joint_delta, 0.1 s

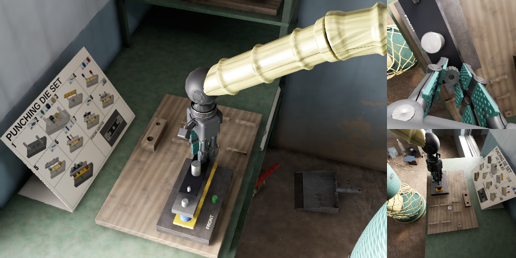R joints 166 -8 4 113 9 -53 128, 630 -130 181, 0 1 -100, 80 -60 0, 24. Torso joints 494. Camera 354 597 1080, 27 -64 -72, -93 -37 -1

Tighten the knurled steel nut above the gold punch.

R500492497498505496527489
